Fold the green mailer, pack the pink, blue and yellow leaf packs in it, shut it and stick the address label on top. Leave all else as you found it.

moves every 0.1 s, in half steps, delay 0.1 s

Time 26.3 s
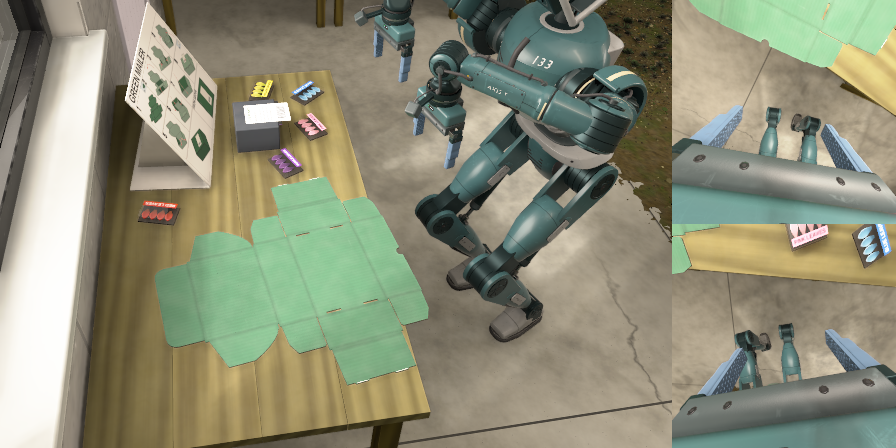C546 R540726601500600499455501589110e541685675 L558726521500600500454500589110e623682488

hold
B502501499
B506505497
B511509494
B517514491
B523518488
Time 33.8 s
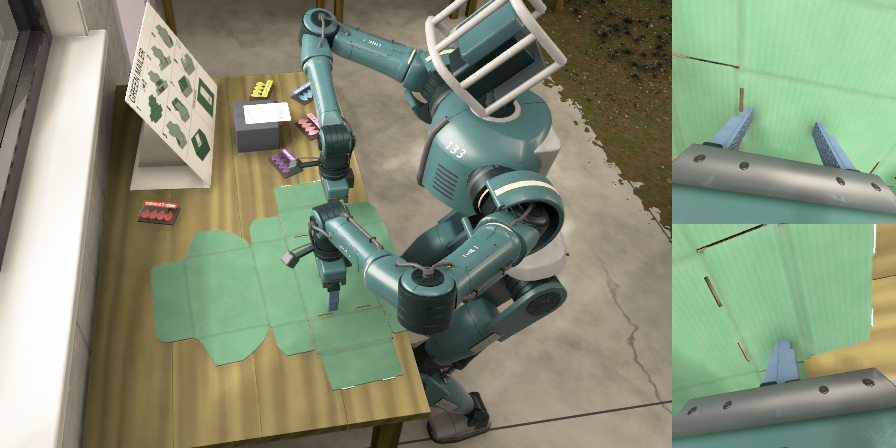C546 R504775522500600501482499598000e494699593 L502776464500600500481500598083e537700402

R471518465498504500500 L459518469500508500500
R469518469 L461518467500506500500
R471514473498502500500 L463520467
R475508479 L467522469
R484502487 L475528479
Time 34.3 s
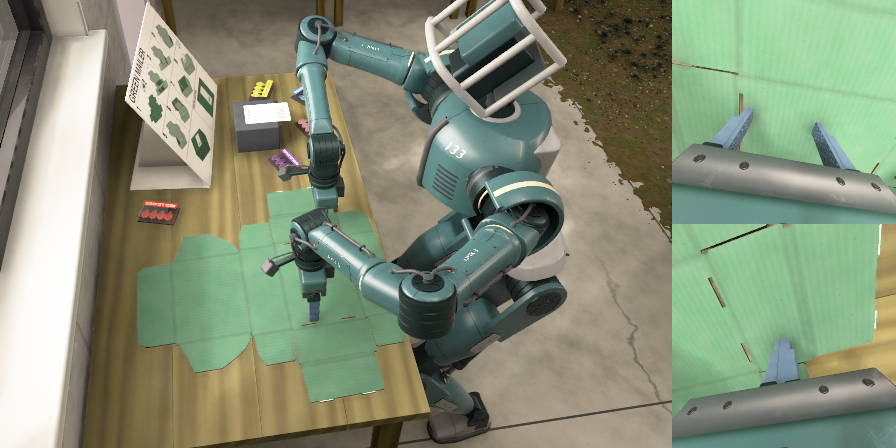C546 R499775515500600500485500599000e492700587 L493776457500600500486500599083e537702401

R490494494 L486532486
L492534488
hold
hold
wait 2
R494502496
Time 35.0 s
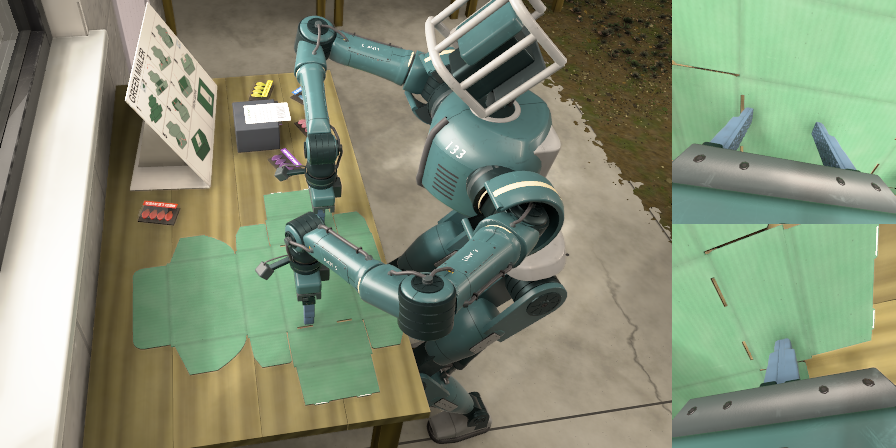C546 R497774515500600500485500599000e492700586 L491776456500600500486500599083e537702401

hold
hold
hold
R496488496 L498534492
R498474496502502500500 L502534496
R512474492502512500500
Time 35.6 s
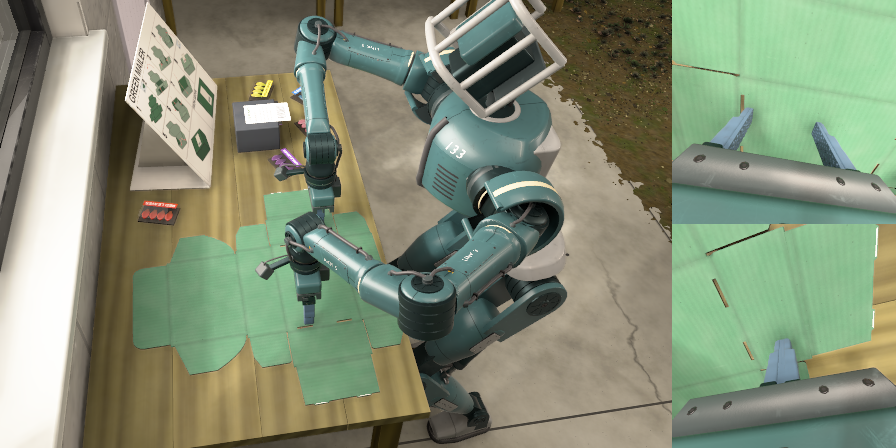C546 R497773514500600500485500599000e492700586 L491776456500600500486500599083e537702401

R530482485500522498500
R539490481500528498500
R545498479500532498500e501482470
R549502476500536500500
R549502476500536500500
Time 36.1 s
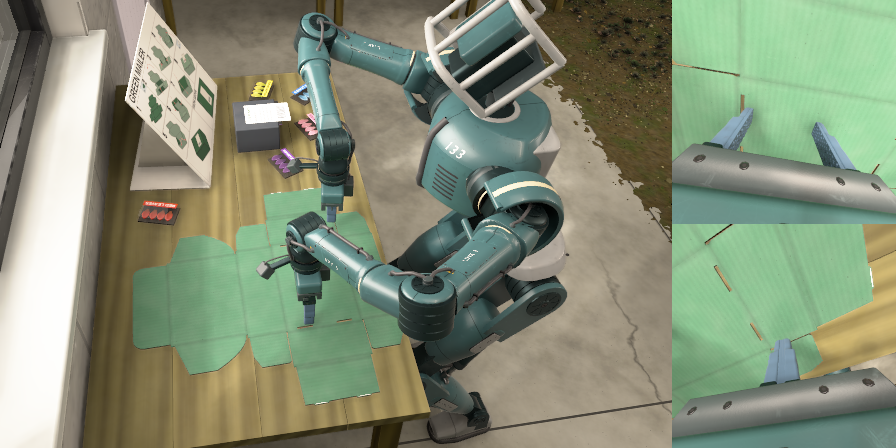C546 R505768511500600500506500600000e493695582 L491776456499600500486500599083e537702401

R549502476500536498500
R549502478502536498500
R549500476502536498500
R549500476500536498500
R547502476500536498500
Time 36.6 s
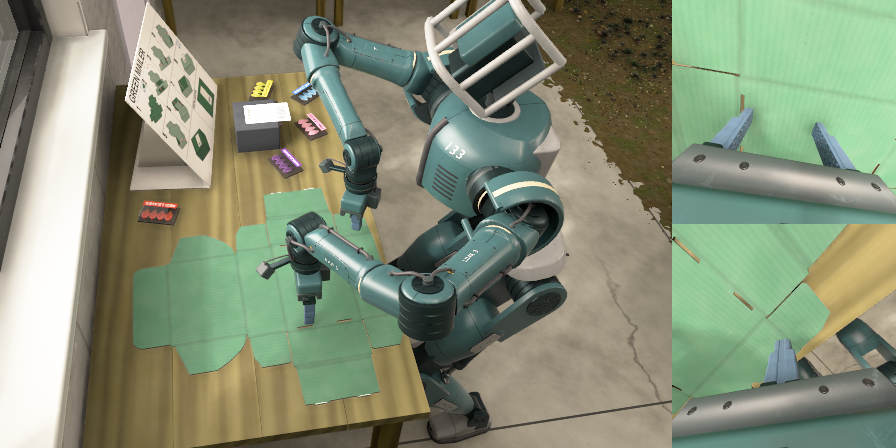C546 R520768505501600501538499592000e493692571 L491776456499600500486500599083e537702401

R547502478500536500500
R547504478500534500500e511484456
R541510481500530498500e511488458
R526526487500520498500
R510538494
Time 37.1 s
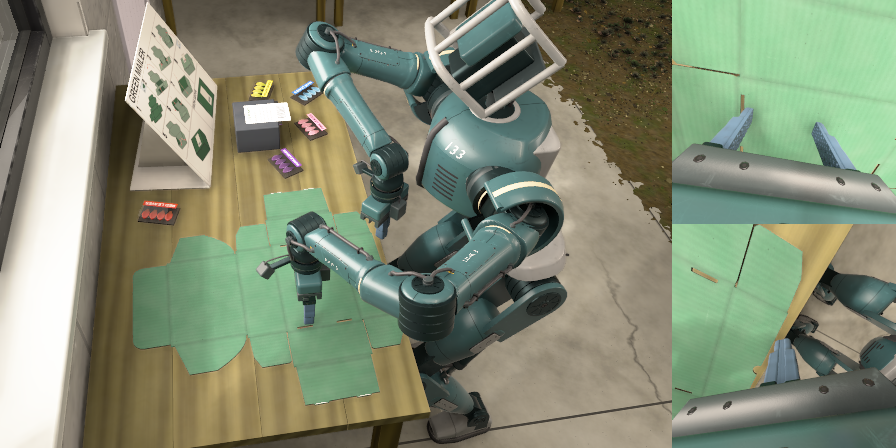C546 R533769499501600500565499576000e496688559 L491776456499600500486500599083e537702401

R500534496500502498500
R498524498
R498514498
R498508498500500500500
hold
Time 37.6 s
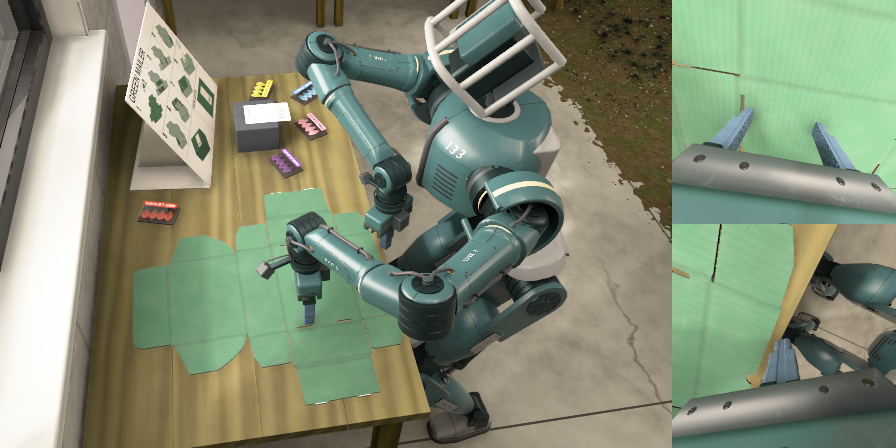C546 R534776499502600500568499573000e495692555 L491776456499600500486500599083e537702401

R496506498
hold
hold
R486504496
R476502495
R472502493
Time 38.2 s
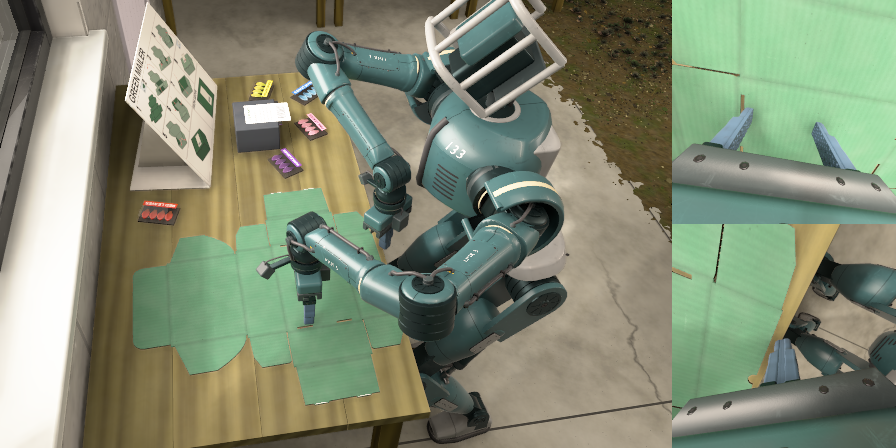C546 R533776498501600500569499573000e495692556 L491776456499600500486500599083e537702401

R480502495
R480496495
R482488495
R484478493
R484472493498500504500
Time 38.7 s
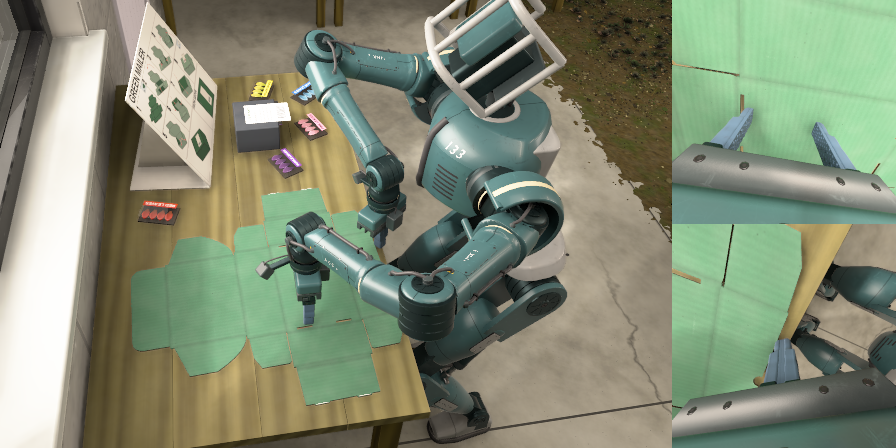C546 R531774498503600501568497573000e494692558 L491776456499600500485500599083e537702401

R480468491
R478466491498500504500
R472466489494500504500
R468466487490500504500
R462468487488500506500
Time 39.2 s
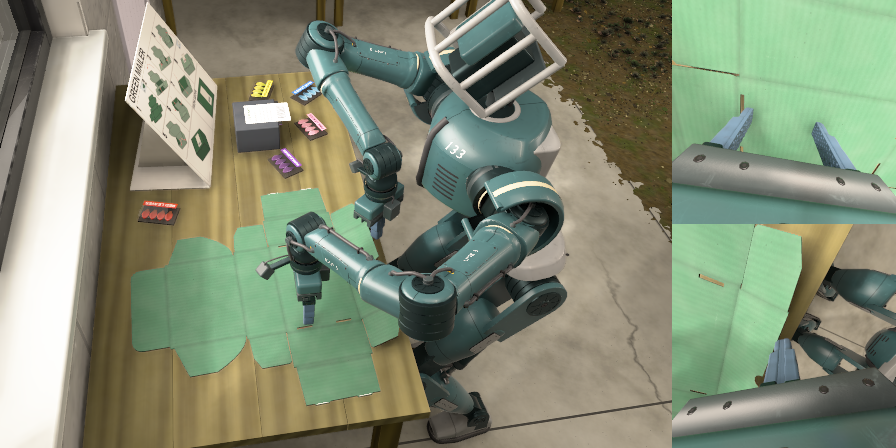C546 R528766498502600499568499573000e495689561 L491776456499600500485500599083e537702401

R458472485486500510500
R454480485486502510500
R452486486488502508500
R450492486488500508500e503494524
R452496488488500508500
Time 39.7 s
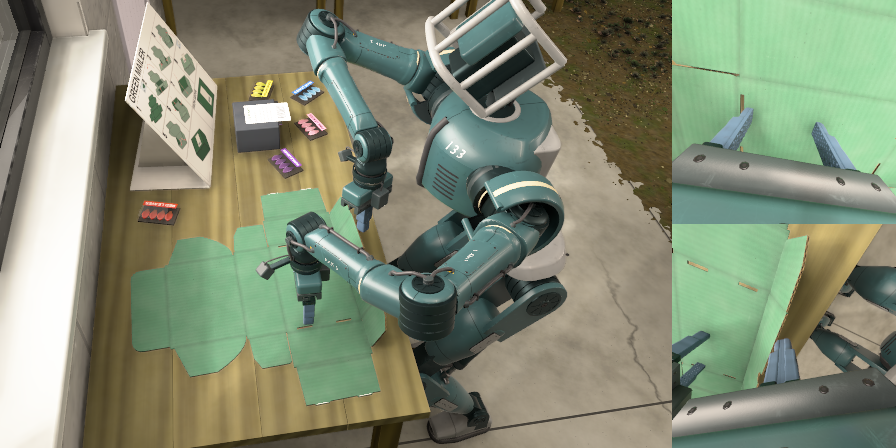C546 R520759496496599489569510572000e495686568 L491776456499600500485500599083e537702401

R454500489488500508500
R454504489488502508500
R456508491490502508500
R456512491490502506500
R458518491490502506500
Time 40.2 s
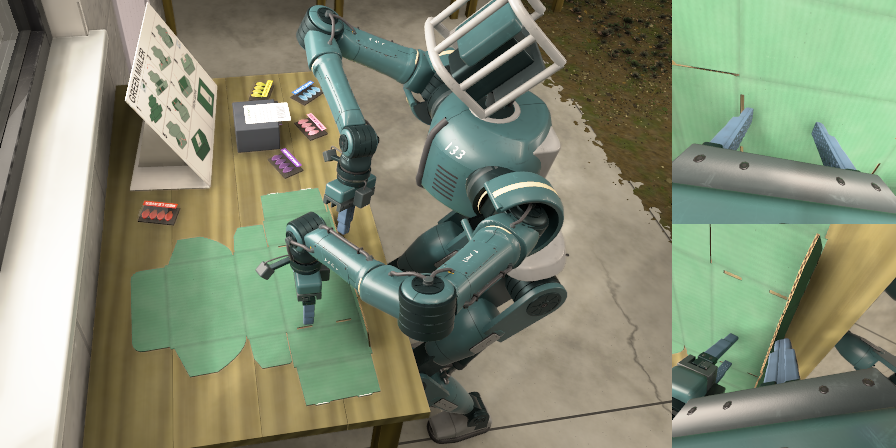C546 R509759493489597479568523570000e495687574 L491776456499600500485500599083e537702401

R462524493490502506500
R466528493492502506500
R470530495
R476532495
R480534497
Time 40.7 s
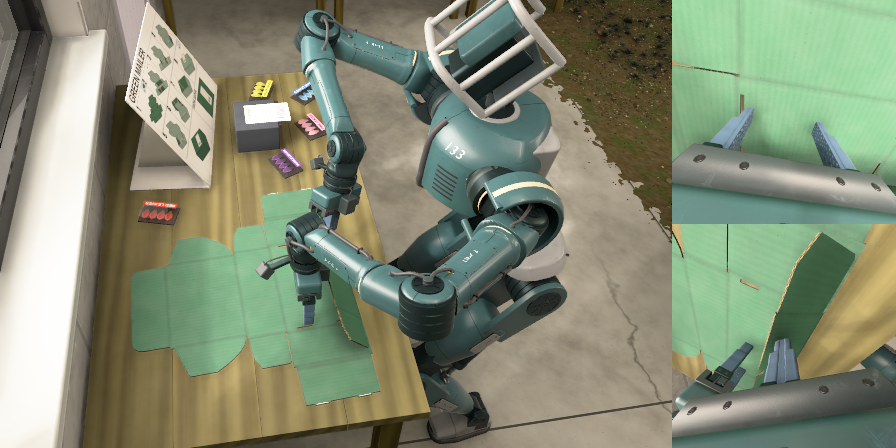C546 R501764491484595472568531567000e494691576 L491776456499600500485500599083e537702401

R484538497
R484542497
R484546499
R486548498
R488548498
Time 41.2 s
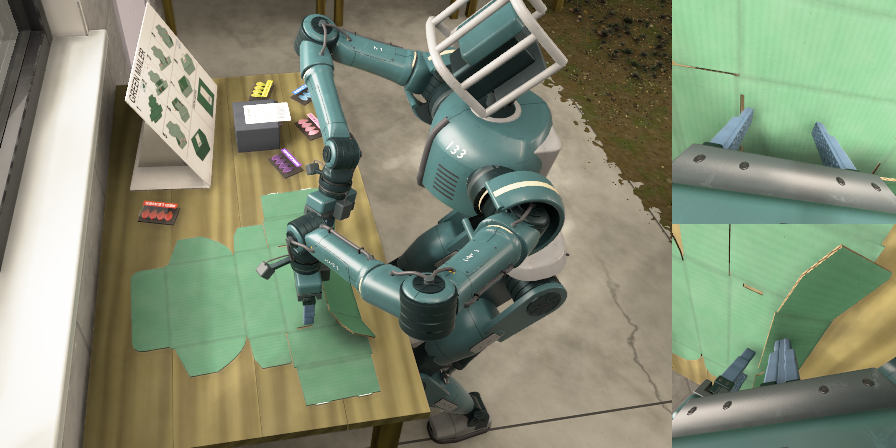C546 R498767491483594471567532567000e493693576 L491776456498600499485500599083e537702401

R490546498
hold
hold
hold
hold
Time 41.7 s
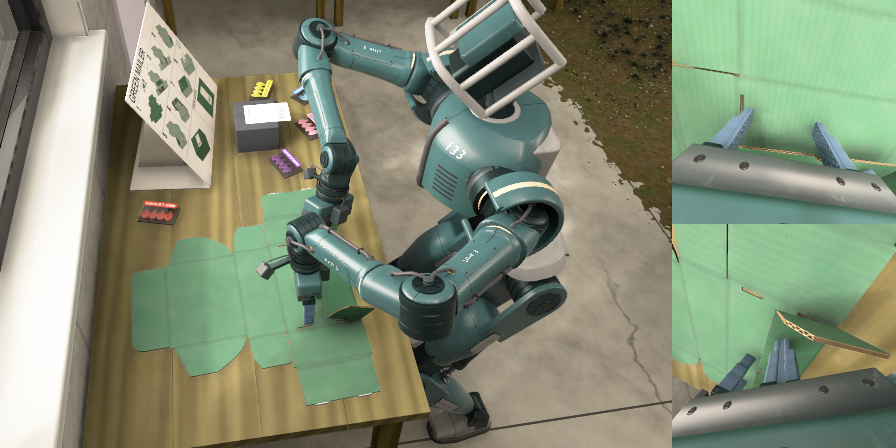C546 R497770490483594472567532566000e492695575 L491776456499600500485500599083e537702401

hold
hold
hold
R494512506e500500504
R488500510e502494514
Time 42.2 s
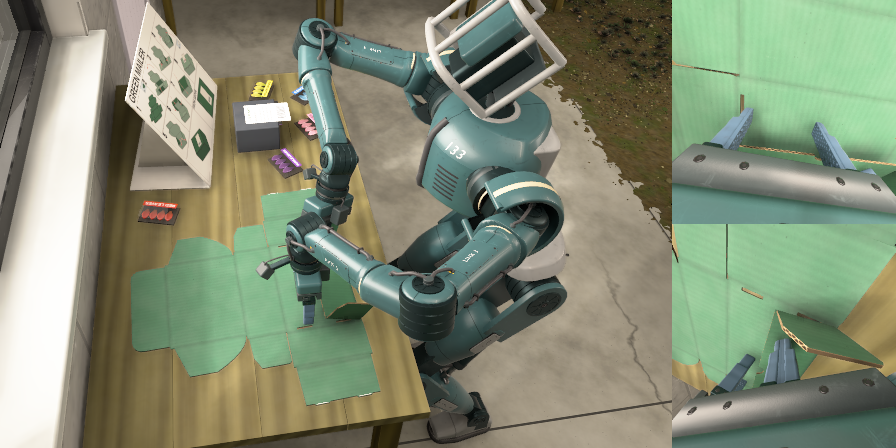C546 R497770490483594472567532567000e492695575 L491776456499600500485500599083e537702401

R475480519e505488528 Le498506500
R463462525502498498510
R461460523504492500507
R461470521508484500513
R461486517512476498500
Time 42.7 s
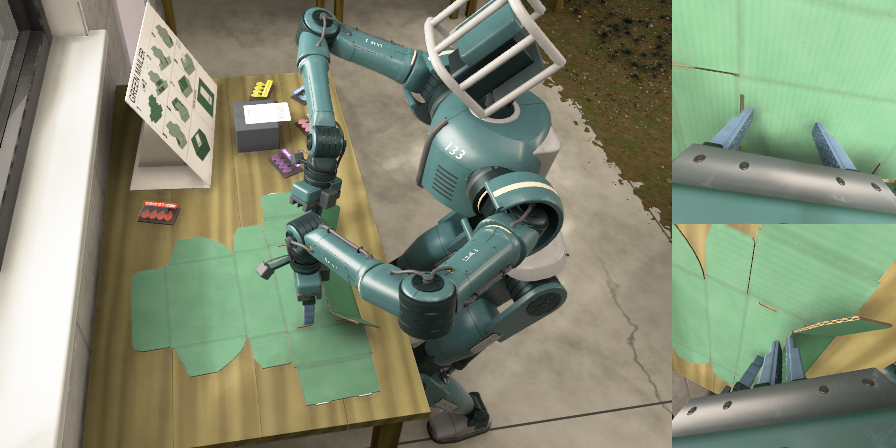C546 R491762496486595473565529570010e494692582 L491776456499600500485500599083e537701401

R458496515514470498511
R460502513514466498500
R460504513514466498509
R458504513516466497500
R458502513516466499508
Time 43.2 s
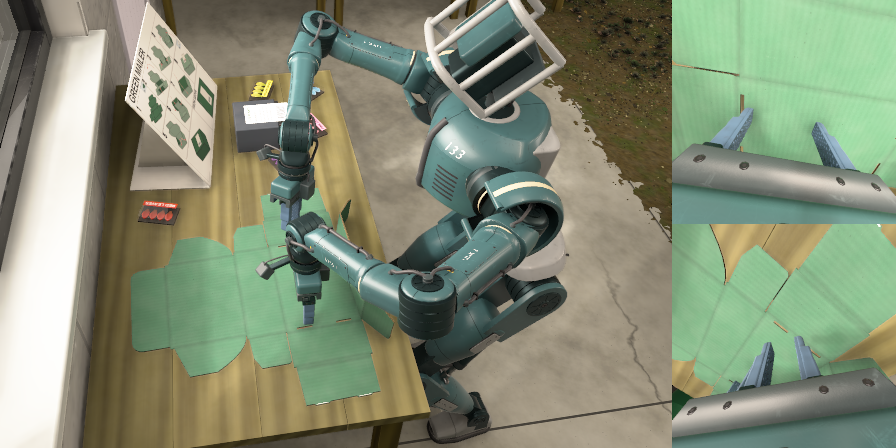C546 R480761500494598482542518589030e493695583 L491776456499600500485500599083e537701401

R460502515514466500500
R460504515514466498508
R458504513516466497500
R458506513514466498506
R456514513508466500500
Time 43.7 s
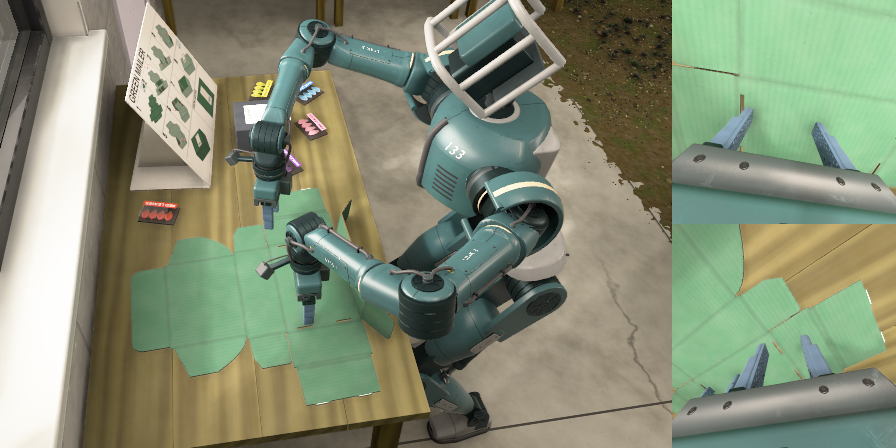C546 R470761504499600495512505599050e492697578 L491776456499600500485500599083e537701401

R454522511502466500504
R452532512498466500500
R454540509494470498500
R468548507494480498500
R484550503496490500500e496522500
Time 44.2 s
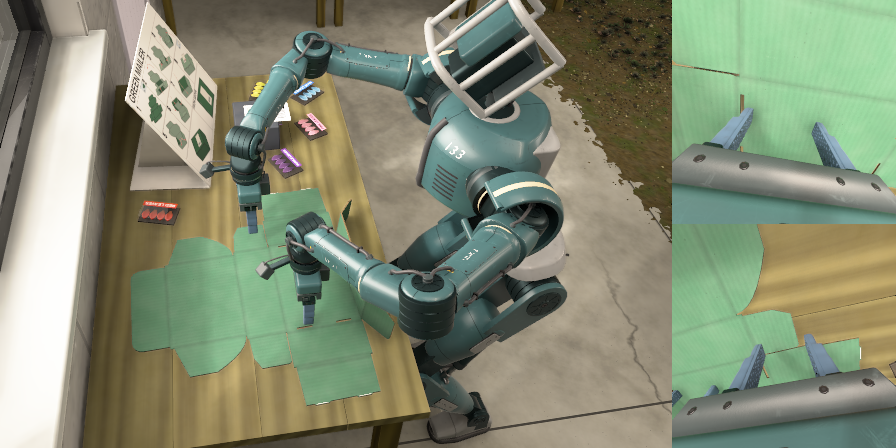C546 R458768508502600494483506598056e490704577 L491776456499600500485500599083e537701401

R494542498
R498528498
R498516498
hold
R498510500
hold
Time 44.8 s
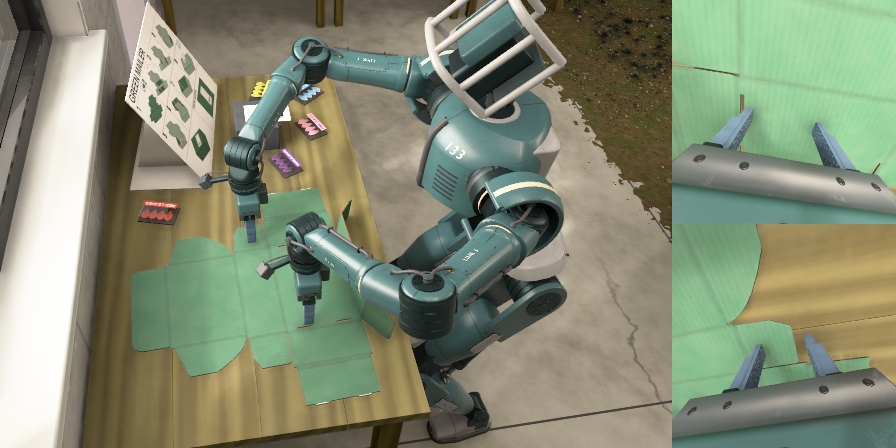C546 R457775508501600493480507598056e490708577 L491776456499600500485500599083e537701401

hold
R493506484
R489502470500498498500
R491502470
R497500484
R500494490
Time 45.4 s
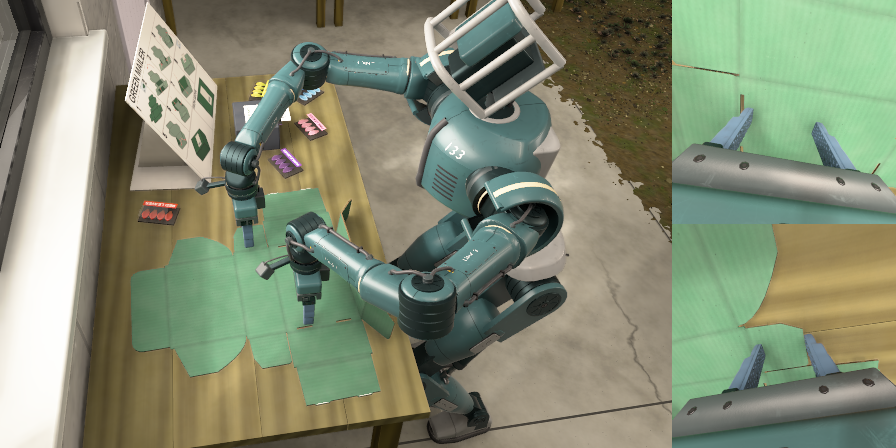C546 R456775504502600494479506598056e490708572 L491776456499600500485500599083e537701401

R500484490
R500476486
R499470484
R501464478496500504500
R503464472496500506500
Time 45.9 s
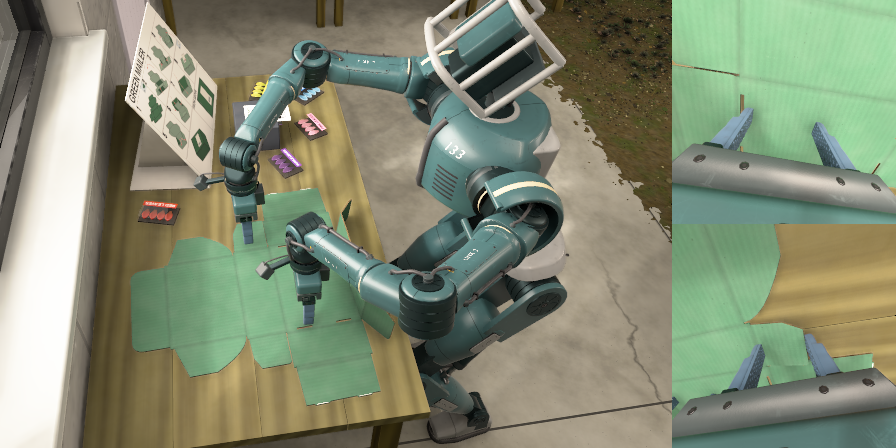C546 R456770503502600495479506598057e490706571 L491776456499600500485500599083e537701401

R505466466494500508500
R507470460494500508500
R507476454494500508500
R508482448494500508500
R508494446494500508500
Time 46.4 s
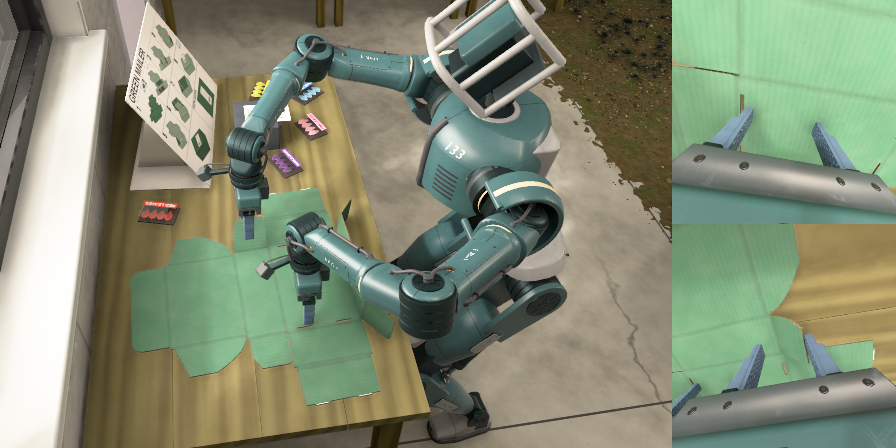C546 R458760497494600493480506598057e491701568 L491776456499600500485500599083e537701401

R508502446494500506496
R506514450494500504500
R507524454492500502488
R503534462492500500500
R501542470494500498491
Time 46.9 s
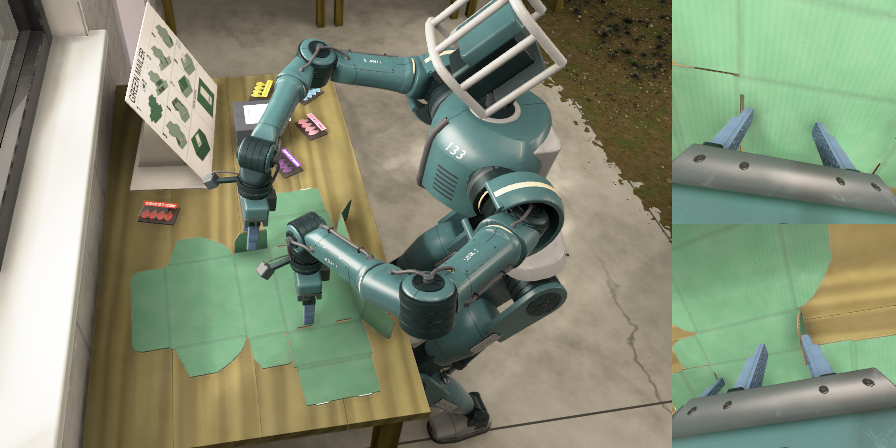C546 R461757484488599490479508598043e492699559 L491776456499600500485500599083e537701401

R499550482496500498500
R498550488496500498493
R500536488494500500500e498510500
R500534490494500500500
R500530494
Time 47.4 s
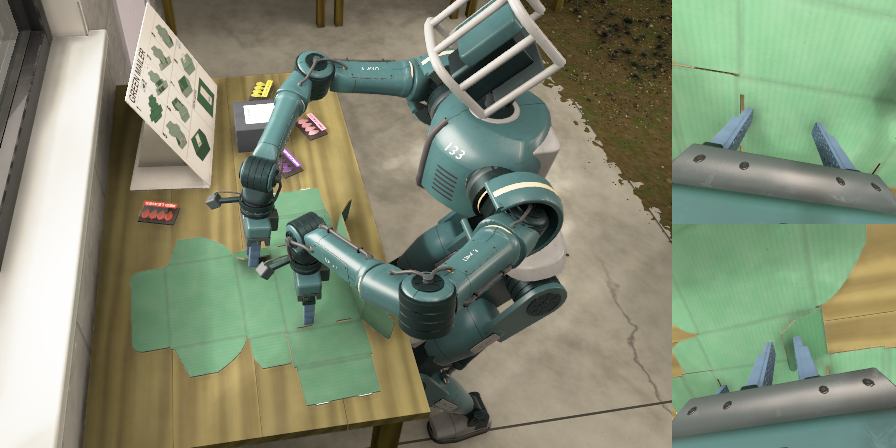C546 R462767478489598485479512597027e492704557 L491776456499600500485500599083e537701401

R498526494
R498520494
R498514496
R496500500502500498500
R494484506506498496500
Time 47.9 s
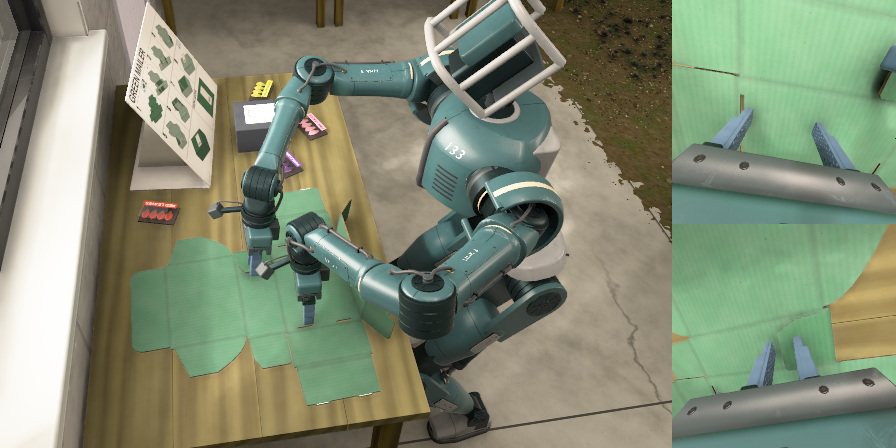C546 R462772477489598483479514597027e491707556 L491776456499600500485500599083e537701401

R488472514510498494500
R485468525514500490500
R481472537518500489500
R479478547518498489485
R478492555512500492500
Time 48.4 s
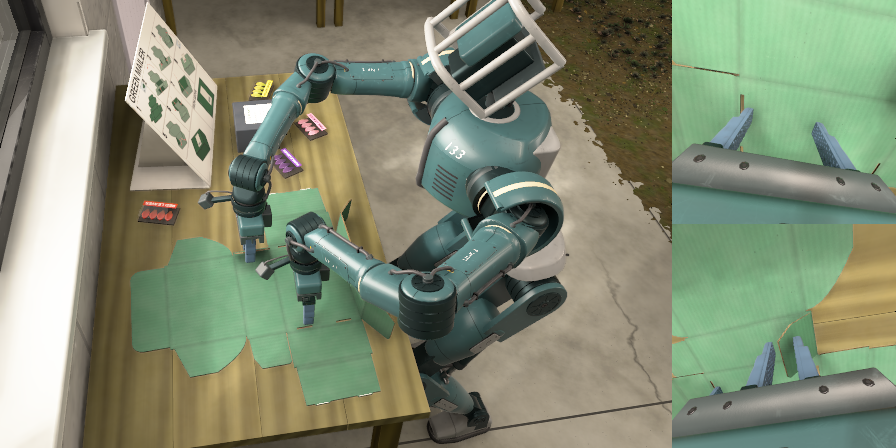C546 R459765483495600493479506598027e492704554 L491776456499600500485500599083e537701401

R480504553508500494500
R489508532
R494506510
hold
R498502498500500500488
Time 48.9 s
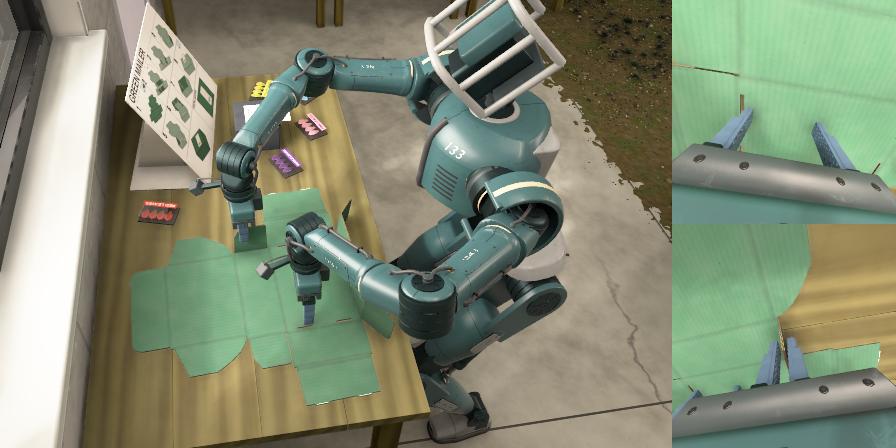C546 R456764493500600500479500598012e491704559 L491776456499600500485500599083e537701401

hold
hold
hold
hold
hold
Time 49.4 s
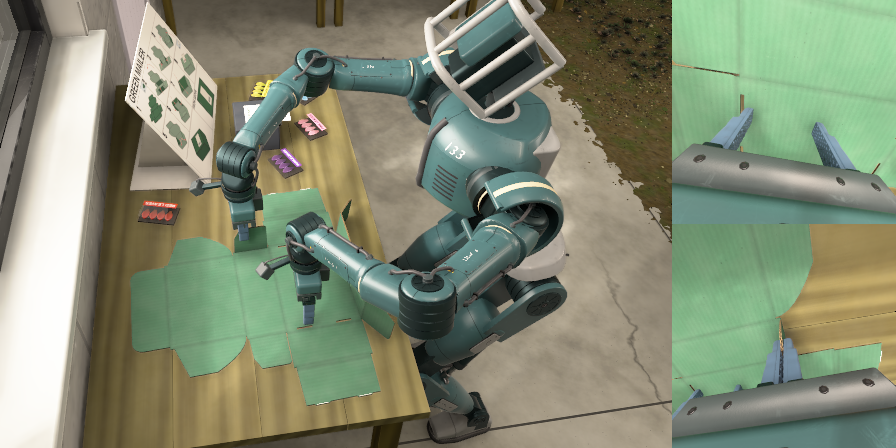C546 R456764493500600499479501598002e491704559 L491776456499600500485500599083e537701401

R508494504502500506500
R522486507500500512505
R532482509498500512500
R536484509498500508500 L504534496
R538488507500498508500
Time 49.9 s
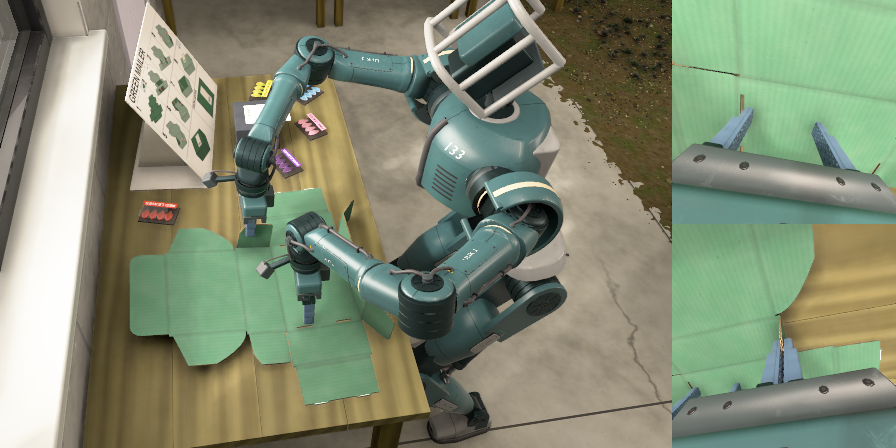C546 R460761494489599497480501598003e491700565 L491776456499600500487500599083e537701401

R542492507500498508500
R544498507498496508500
R544504507500496508500
R544512507500496508500
R544518507500496506500e504486510
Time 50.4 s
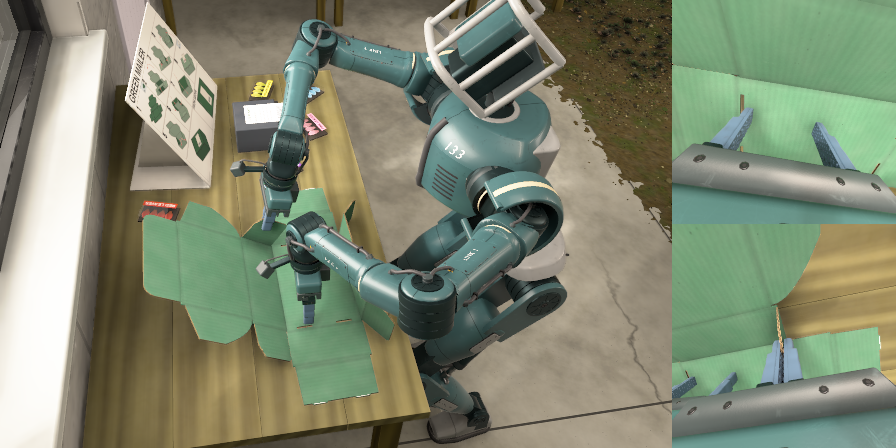C546 R469759496476597494481501598003e493694572 L491776456499600500487500599083e537701401

R542526507500496506500
R540534507502496506500
R538540505502496506500
R534546505500496506500
R526550503502498502500
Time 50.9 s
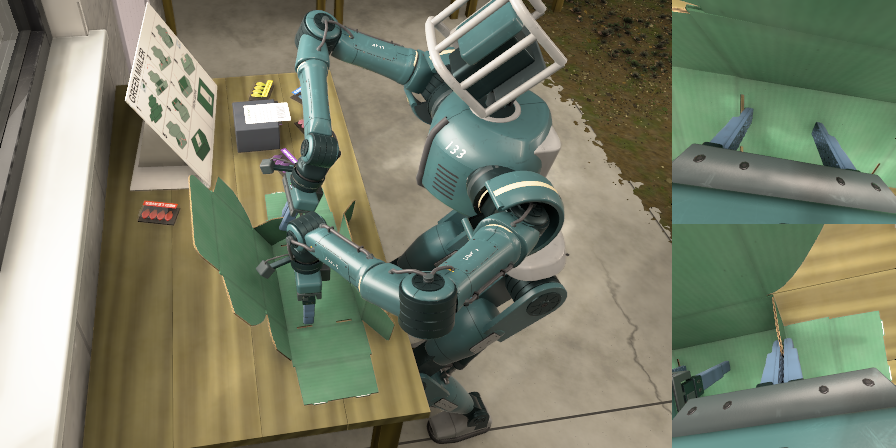C546 R478761498463593492480501598003e494690574 L491776456499600500487500599083e537701401

R518550501
R506542500
R498534498502496494500
hold
R492526498
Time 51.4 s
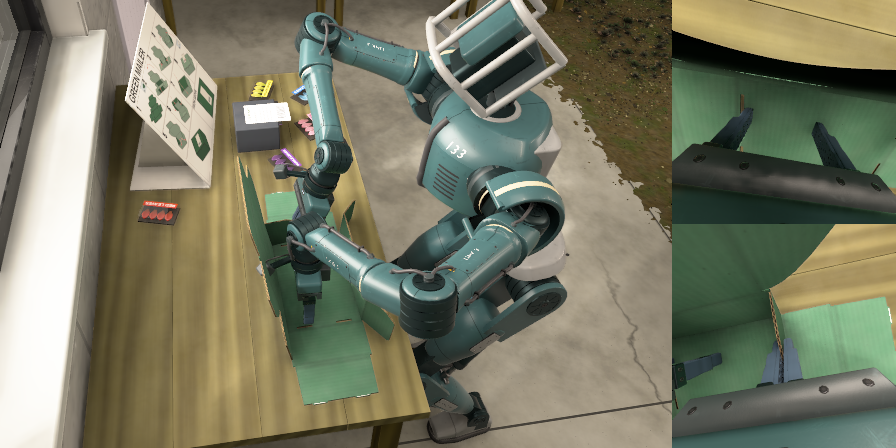C546 R482766499462592492480501598003e494691573 L491776456499600500487500599083e537701401

R492528498502498496506
R494542498
R494558498
R490564496
R488562496502498496500
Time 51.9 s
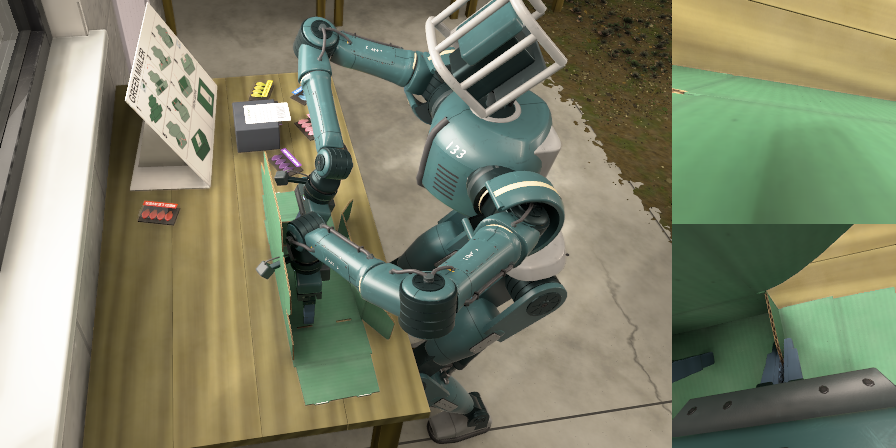C546 R483771499462592491480501598003e493693572 L491776456499600500486500599083e537701401

R488552498504498486500
R490542498505498478500
R490536498505498482500
hold
hold
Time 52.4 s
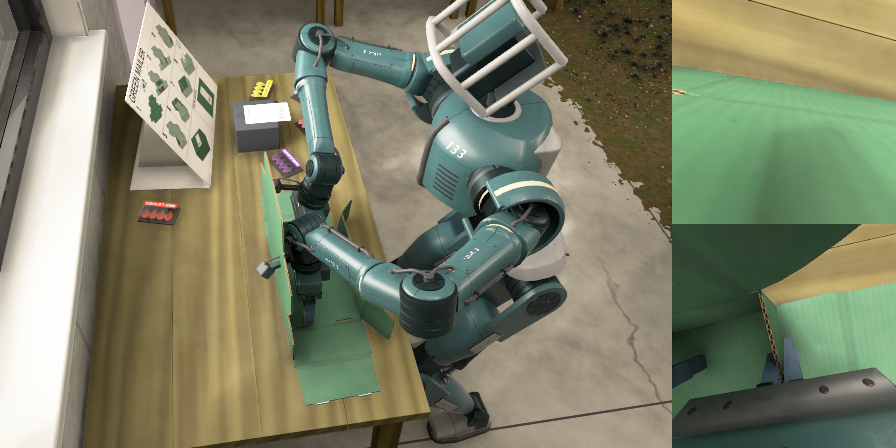C546 R482774499470595493479501598003e492697572 L491776456498600500485500599083e537701401

R492534502502498496490 L504520496
R494534504 L504504496502500496497
L504484492506500498500
L501464484510498502486
L503466466518494503500
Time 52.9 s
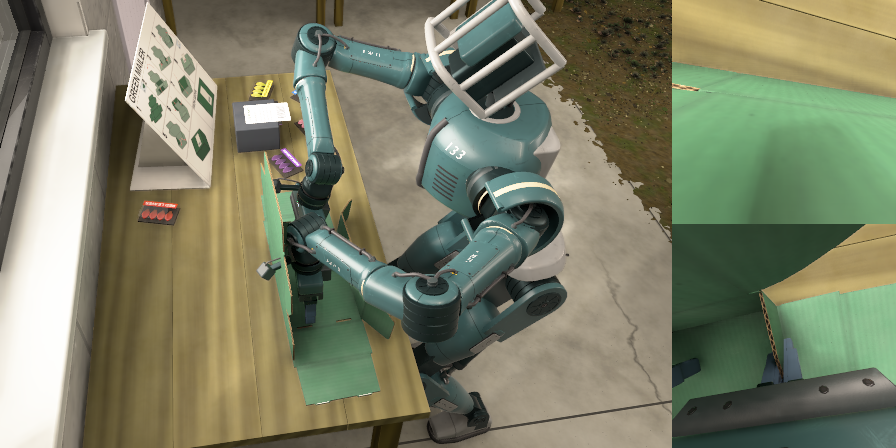C546 R482774499470595493479501598002e492697572 L492773455499600502485498599075e539701400

L508482450526492503481
L512494442532492505500
L512494442532492507482
L512494442532490505500
L512494442532490505482
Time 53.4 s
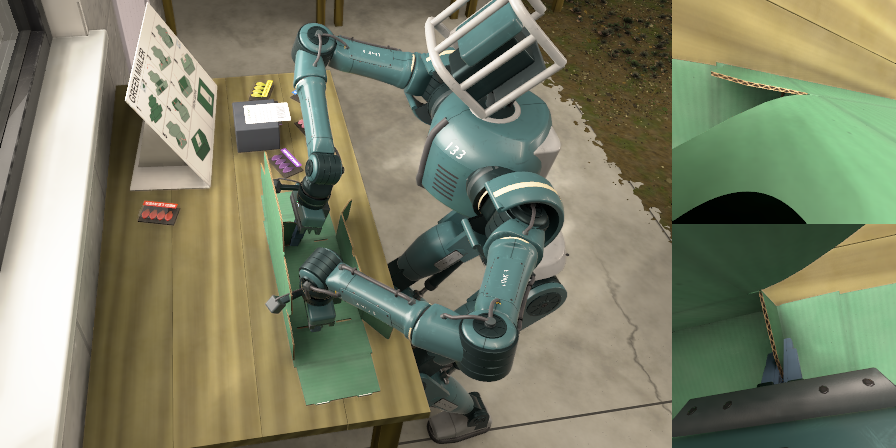C546 R482774499470595493479501598002e492697572 L496768442493596527479472594039e559707387

L510494442530492505500
L512496442530492505481
L512494442530490505500
L510496442532490505484
L498498448530492505500
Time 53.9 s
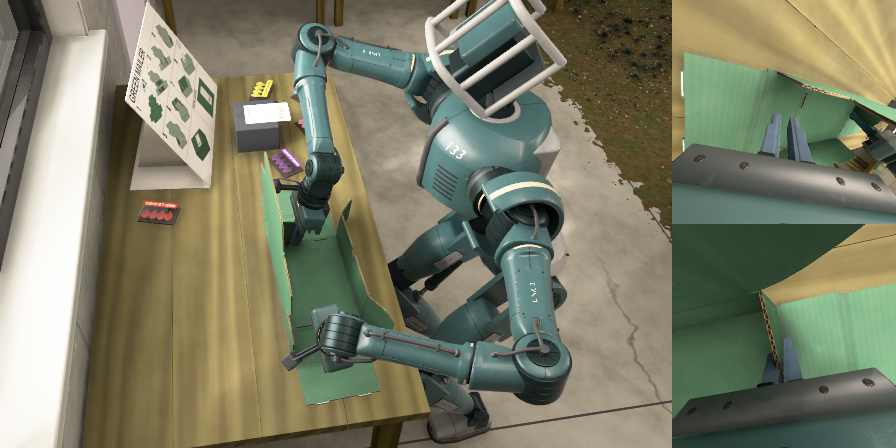C546 R482774499470595493479501598002e492697572 L500766426484583553474445579007e579714382

L482502453528494503500
L457506461524496503500e468498503
L433510472520498501500e438498508
L428514486516498501500e428502510
L434514500512498502500e436504512
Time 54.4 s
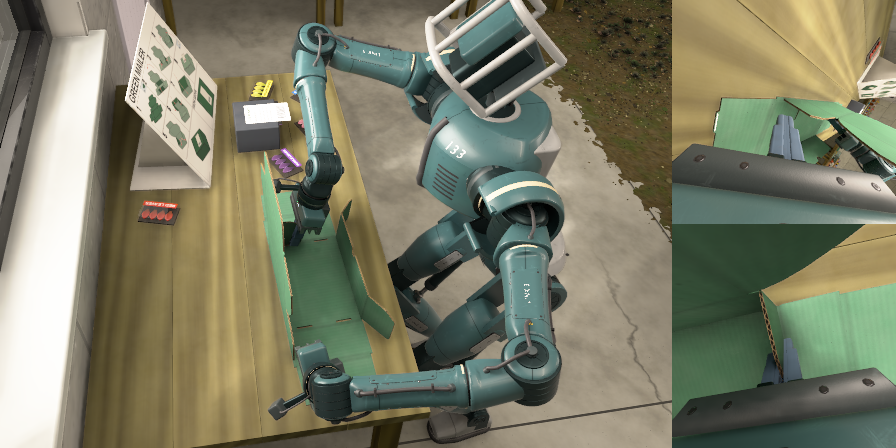C546 R482774499470595493479501598002e492696572 L490766416479568570473427562000e576715382

L451512522508498502500
L465510541
L477508541
L485506528
L490504514500500498500
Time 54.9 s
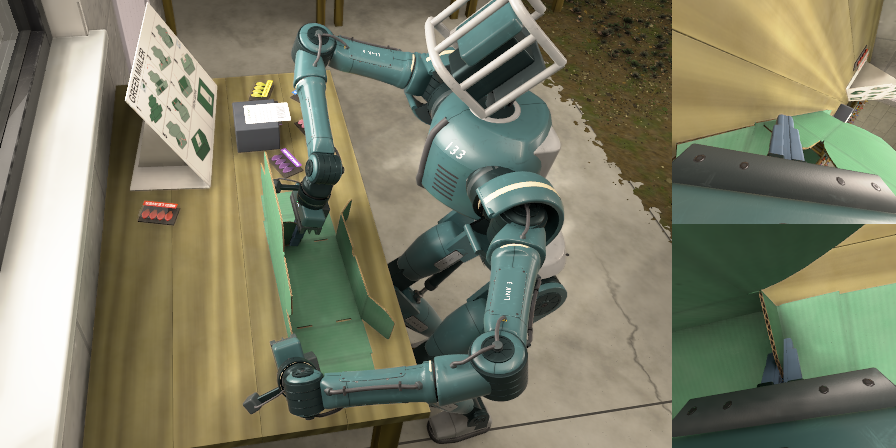C546 R482774499470595493479501598002e492696572 L481768423478564573473424559000e565716384

hold
hold
hold
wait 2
L494506498
L494508498
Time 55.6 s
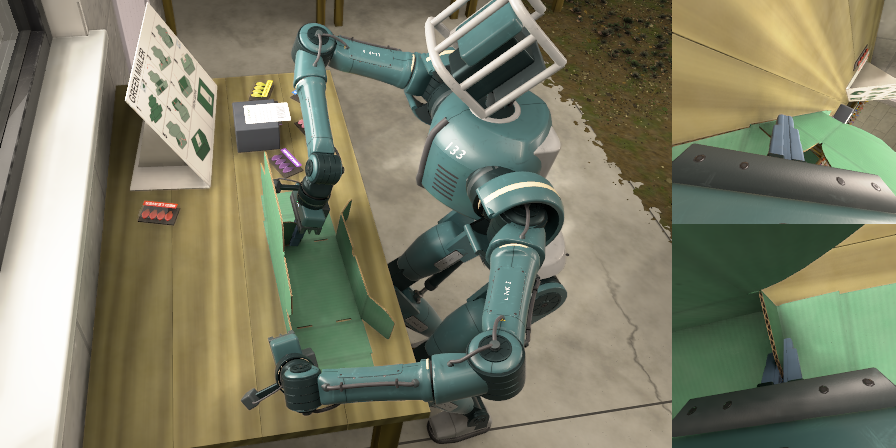C546 R482774499470595493479501598002e492697572 L480768424478564573473424559000e564716385

hold
hold
hold
L516504499498492506500
L534504501496486512500
L542502505494482514500
